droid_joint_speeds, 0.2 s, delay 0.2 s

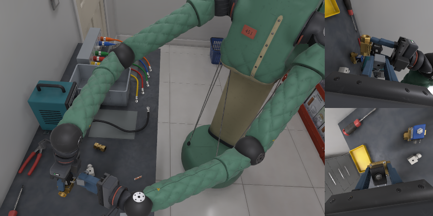R joints 65 26 -57 65 -129 84 -88, 1051 -231 155, 28 -1 -96, -85 -48 -24, 45. L joints 47 -1 -27 57 -84 53 2, 1014 -174 179, 25 -96 -8, -21 -13 97, 27. Torso joints 811. Camera 1147 204 940, -56 -38 -74, -62 78 7

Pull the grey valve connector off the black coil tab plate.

[0.00, 0.00, 0.00, -0.01, 0.00, 0.00, 0.00, 0.69, 0.00, 0.00, 0.00, 0.00, 0.00, 0.00, 0.00, 1.00, 0.000]
